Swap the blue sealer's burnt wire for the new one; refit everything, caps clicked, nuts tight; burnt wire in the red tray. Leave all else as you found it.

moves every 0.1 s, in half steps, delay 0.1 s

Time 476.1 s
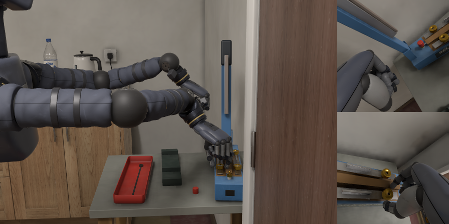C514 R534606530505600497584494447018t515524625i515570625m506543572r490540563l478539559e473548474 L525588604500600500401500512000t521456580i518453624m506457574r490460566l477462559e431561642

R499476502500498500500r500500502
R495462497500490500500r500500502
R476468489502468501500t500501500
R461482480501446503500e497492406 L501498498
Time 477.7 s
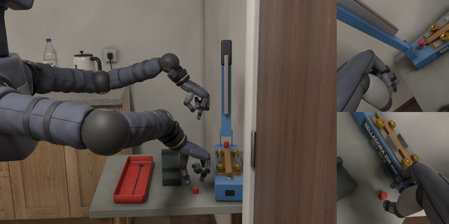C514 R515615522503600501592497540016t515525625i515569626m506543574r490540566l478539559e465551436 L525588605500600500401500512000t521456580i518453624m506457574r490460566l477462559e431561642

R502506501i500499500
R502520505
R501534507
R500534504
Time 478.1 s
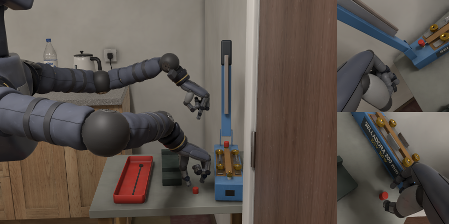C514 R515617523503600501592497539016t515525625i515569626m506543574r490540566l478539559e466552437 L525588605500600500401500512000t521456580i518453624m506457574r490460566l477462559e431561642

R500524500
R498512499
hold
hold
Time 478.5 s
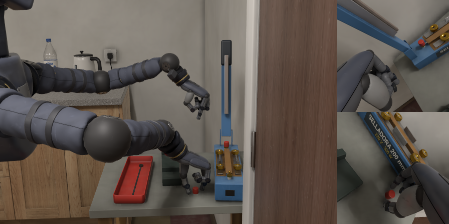C514 R515622523503600501592497539015t515525625i515568626m506543574r490540566l478539559e466555438 L525588605500600500401500512000t521456580i518453624m506457574r490460566l477462559e431561642

Rt501503500i500498500
Rt500506500i500495500
Ri500494500
Rt500506500i500494500
Rt500506500i500494500
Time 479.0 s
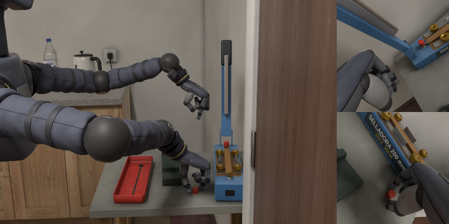C514 R515622523503600501592497539009t515530625i515565626m506543574r490540566l478539559e466555438 L525588605500600500401500512000t521456580i518453624m506457574r490460566l477462559e431561642

Rt500506500i500494500
Rt501503499i501497499
Rt501507497i501493497m500500499r500500499
Rt501511496i502489496m500500497r500500497l501500497
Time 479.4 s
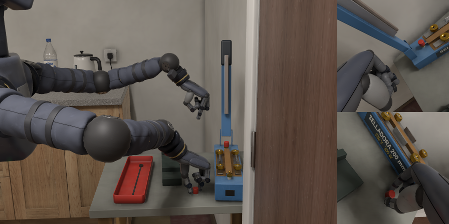C514 R515622523503600501592497539005t515532625i515561626m506543574r490540566l478539559e466555438 L524588605500600500401500512000t521456580i518453624m506457574r490460566l477462559e431561642

Rt501512496i502489496
Rm500500497r500500497
Rm500500497r500500497l501500498
Rm500500497l501500498
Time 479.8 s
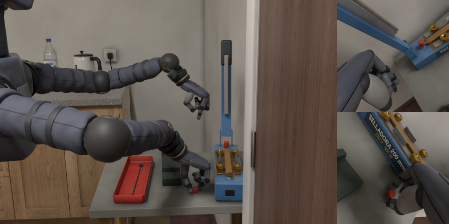C514 R515622523503600501592497539003t515533624i516560625m506544571r490540563l479539557e466555438 L525588605500600500401500512000t521456580i518453624m506457574r490460566l477462559e431561642

Ri501489497m500500497r500500497l500500498
hold
R500490500m500500497r500501497l500500498
R500476500
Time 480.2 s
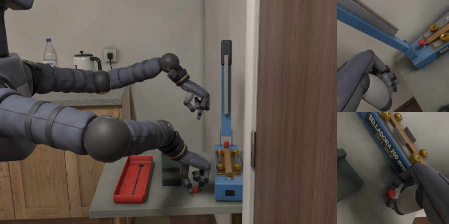C514 R515622523503600501592497539003t515534624i516560626m506544567r490540560l479539554e466555438 L525588605500600500401500512000t521456580i518453624m506457574r490460566l477462559e431561642

R503456499
R505438498m500500497r500501498l500501499
R529428489500502500500
R560430479500508500500
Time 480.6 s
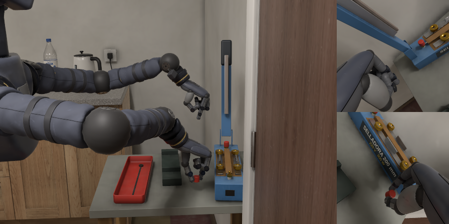C514 R517611523503600501592496539003t515534624i515560626m507544564r490541557l479540552e466550437 L525588605500600500401500512000t521456580i518453624m506457574r490460566l477462559e431561642

R583442472500510500500m500501499r499501499l500501499
R591456470500510500500
R575478475500508500500
R547502484500506500500
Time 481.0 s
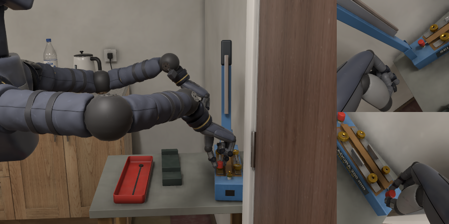C514 R532600518503600501594497533004t515534624i515560626m507545563r490542556l478541551e467544439 L525588605500600500401500512000t521456580i518453624m506457574r490460566l477462559e431561642

R521510492
R506506496
hold
hold
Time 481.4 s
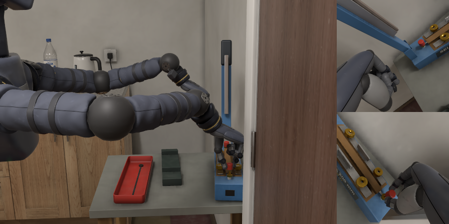C514 R539601515503600501595497531004t515534624i515560626m507545563r490542556l478541551e468545441 L525588605500600500401500512000t521456580i518453624m506457574r490460566l477462559e431561642

R500504500
R500508500
R497510501
R497512501
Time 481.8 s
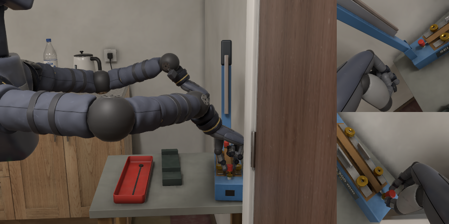C514 R539602515503600501595497531004t515534624i515560626m507545563r490542556l478541551e468545441 L525588605500600500401500512000t521456580i518453624m506457574r490460566l477462559e431561642

R500512500
R500514500
hold
hold
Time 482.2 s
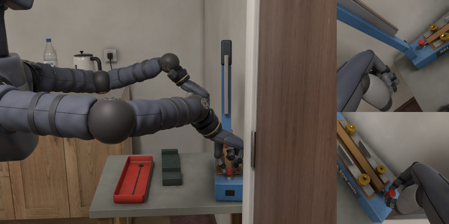C514 R539605515503600501595497531004t515534624i515561626m507545563r490542556l478541551e468547441 L525588605500600500401500512000t521456580i518453624m506457574r490460566l477462559e431561642

hold
R498502499t503521492i504478491m500500501r500500501l500500501
R498504499t505535483i507465481m500500502
R498506499t506541477i509459474m500500501
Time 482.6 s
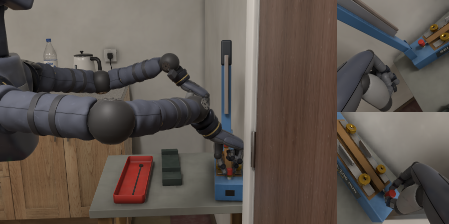C514 R539605515503600501595497531003t515534624i516560625m507545563r490542557l478541552e468547441 L525588605500600500401500512000t521456580i518453624m506457574r490460566l477462559e431561642

R498508499r500501499l501500499
R498510499i509459474m500500499
R498514499
R498516499t508540478
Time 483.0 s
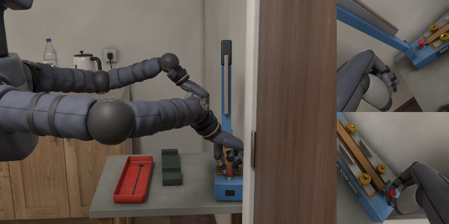C514 R539605515504600501595496531001t513536623i516560625m507545564r490543556l478541551e468547441 L524588605500600500401500512000t521456580i518453624m506457574r490460566l477462559e431561642

R499518497
R499522497
R497524497
hold
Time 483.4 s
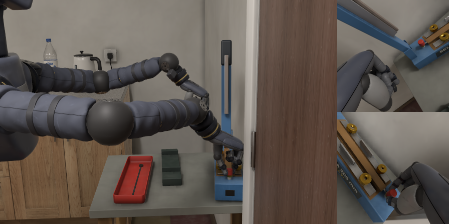C514 R539606516505600502595495531001t512536623i516560625m507545563r490543556l478541551e468548441 L524588605500600500401500512000t521456580i518453624m506457574r490460566l477462559e431561642

R499522497
R501516498t510538478l500501500
R502508496
R503504499
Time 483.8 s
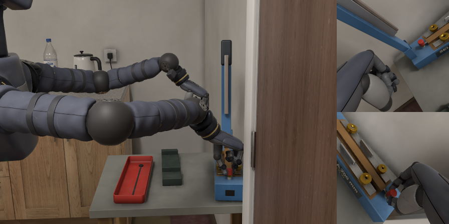C514 R538605515504600501595496531001t512537623i516561625m507545563r490543556l478542551e468548441 L524588605500600500401500512000t521456580i518453624m506457574r490460566l477462559e431561642

R503500499
R503496499
R501494498
R500494500
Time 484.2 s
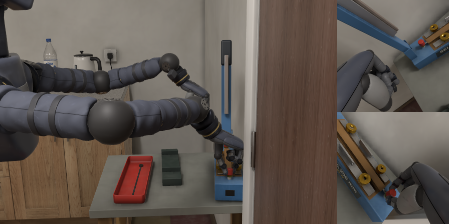C514 R539605515503600501595497531001t514536623i516561625m507545563r490543556l478542551e468547441 L525588605500600500401500512000t521456580i518453624m506457574r490460566l477462559e431561642

hold
hold
hold
Rt504521492i504476490
Rt500501500i500499500
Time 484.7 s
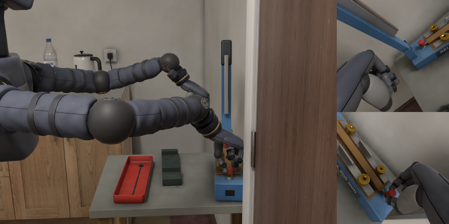C514 R539604515503600501595497531001t514536623i516561625m507545563r490543556l478542551e468547441 L525588605500600500401500512000t521456580i518453624m506457574r490460566l477462559e431561642

Rt500499500i499502500
Rt500498500i498503500
Rt500497499i499503499
Rt501492500i500506500m500500502r500499502l500499501
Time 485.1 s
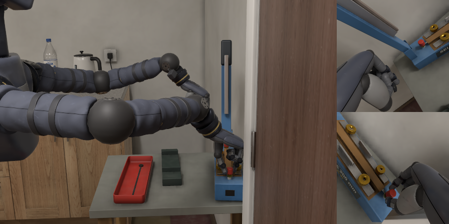C514 R539604515503600501595497531005t514534624i516563626m507545563r490543556l478542551e468547441 L525588605500600500401500512000t521456580i518453624m506457574r490460566l477462559e431561642

Rt501492500m500499505r500500504l501498505
Rt501494501i499502500m500500506r500499504l500499503
Rm500500506r500497504l501498505
Rm500500503r500498504l500499504
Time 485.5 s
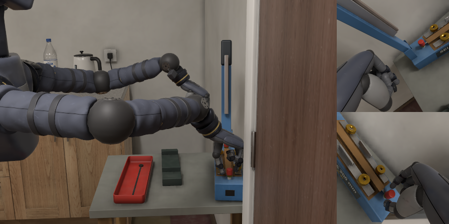C514 R539604515503600501595497531014t514527624i516569626m507544566r490542559l478541554e468547441 L525588605500600500401500512000t521456580i518453624m506457574r490460566l477462559e431561642

Rm500500502r500498504
Rm499500502r500500502
R500490500501500498500r500500502l501500501
R500474500502500496500m500500502r500500502l501500501
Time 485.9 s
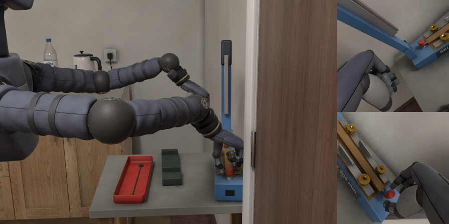C514 R539604515503600501595497531016t515525624i515568625m507544571r490540564l478539558e468547441 L525588605500600500401500512000t521456580i518453624m506457574r490460566l477462559e431561642

R499466497506494487500m500500502
R498470495510484474500
R496482494509484476500m500500502
R497492497506492487500
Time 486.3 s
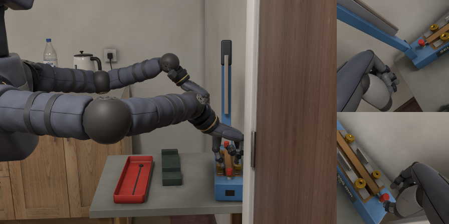C514 R539598515514599506592485536016t515525624i515568625m506544573r490540566l479539559e466546436 L525588605500600500401500512000t521456580i518453624m506457574r490460566l477462559e431561642

hold
hold
hold
hold
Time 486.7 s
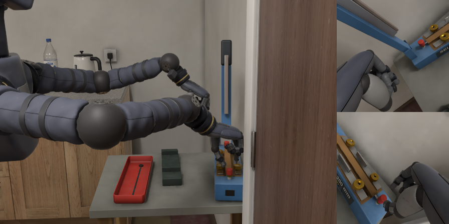C514 R539597515519598509590479539015t515525624i515568625m506544574r490540566l479539559e464547433 L525588605500600500401500512000t521456580i518453624m506457574r490460566l477462559e431561642

hold
R499500497
hold
hold
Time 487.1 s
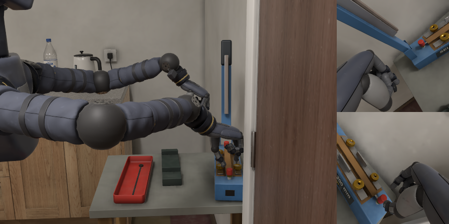C514 R539597515519598509590479539015t515525624i515568625m506544574r490540566l479539559e464547433 L525588605500600500401500512000t521456580i518453624m506457574r490460566l477462559e431561642

R500500500
hold
Rt501501500i500501500
Rt515506500i500511501m500499504r500500501
Rt540525492i502538497m498509530r500500516l500498505
Rt550544477i506559484m496551551r497526548l497506529
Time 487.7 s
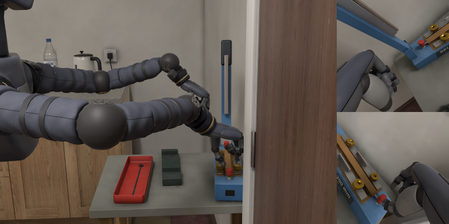C514 R539597515519598509590479539015t523528625i515574626m506543577r490540566l479539559e464547433 L525588605500600500401500512000t521456580i518453624m506457574r490460566l477462559e431561642

Rt537558461i507560473m497595533r492577548l487539544
Rt504559455i509538476m500596502r493599519l478576526
Rt488540468i507517486r496578489l482576499
Rt490517486i505504497l494544486
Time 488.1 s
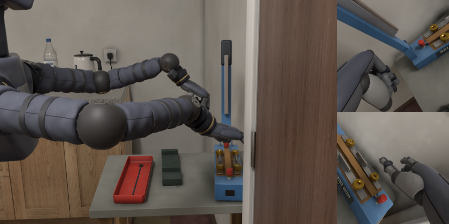C514 R539597515519598509590479539030t567593582i523639602m503638616r483621616l461591605e464547433 L525588605500600500401500512000t521456580i518453624m506457574r490460566l477462559e431561642

Rt498499501i499490510m500501499r500510491l500512492
Rt498485511i491460526m499463517r500483510l501494505
Rt489472514i490429527m500414505r504430513l507461514
Rt476460508i494423515m502405470r507404481l516428494
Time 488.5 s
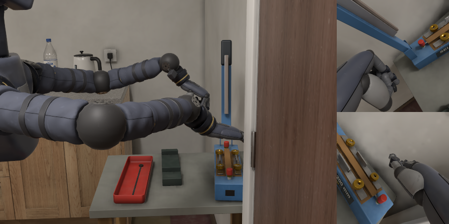C514 R539597515519598509590479539014t557594583i520619618m504627620r483630609l460613594e464547433 L525588605500600500401500512000t521456580i518453624m506457574r490460566l477462559e431561642

Rt468458497i500443501m503435450r506423455l516431466
Rt475468492i502472496m502477460r504467452l507460459
Rt485482494i501491498l504490474
Rt494494497i500496499m500499496r500500492l504500492
